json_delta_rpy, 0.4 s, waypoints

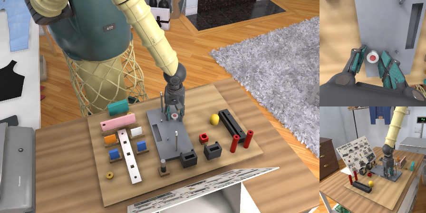R 641 55 49, 0 0 -100, -64 -77 0, 43. Base. Camera 1250 -379 894, -59 35 -73, 55 83 -4

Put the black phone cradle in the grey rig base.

{"arm": {"position": {"x": 0.2, "y": -0.1, "z": 10.8}, "rotation": {"roll": 0.0, "pitch": -0.1, "yaw": 0.0}, "grip": 0.38}, "base": {"forward": -0.1, "left": 0.0, "turn_left": 0.0}}
